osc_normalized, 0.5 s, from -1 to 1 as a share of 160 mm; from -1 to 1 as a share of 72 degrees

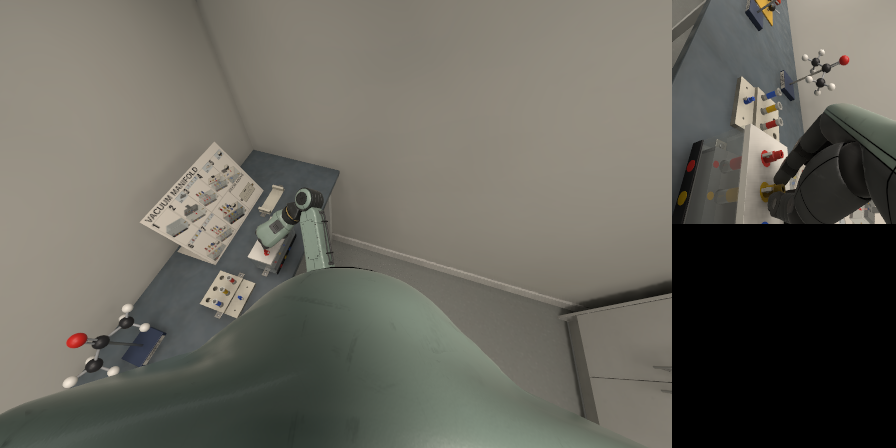R 455 284 995, 21 40 -89, -75 65 11, 0, tips 18 42 148, 22 69 150, 8 54 76, -13 51 67. Base. Camera 97 6 1749, 52 5 -85, 9 -100 0

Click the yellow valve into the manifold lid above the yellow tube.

[-0.081, 0.044, 0.207, 0.000, 0.001, -0.007, 0.62, 0.000, -0.093, 0.007, -0.015, 0.100, -0.002, 0.000, -0.004, 0.041, 0.000, -0.007, 0.044, 0.000, 0.000, 0.000]
